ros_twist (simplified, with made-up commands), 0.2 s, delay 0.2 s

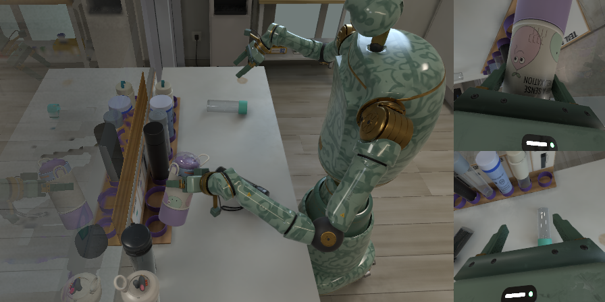R 479 -357 264, 69 12 -71, 17 -99 -1, 92. L 615 254 215, 73 -41 -55, 68 55 49, 84. Base. Camera 429 963 1074, 5 -71 -70, -100 -9 2

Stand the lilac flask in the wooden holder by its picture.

right_twist: {linear: {x: 0.000, y: 0.000, z: 0.000}, angular: {x: 0.00, y: 0.00, z: 0.00}}
right_gripper: {position: 0.092}
left_twist: {linear: {x: 0.171, y: -0.125, z: -0.038}, angular: {x: -0.83, y: 0.33, z: 0.26}}
left_gripper: {position: 0.074}
cmd_vel: {linear: {x: 0.000, y: 0.000}, angular: {z: 0.00}}
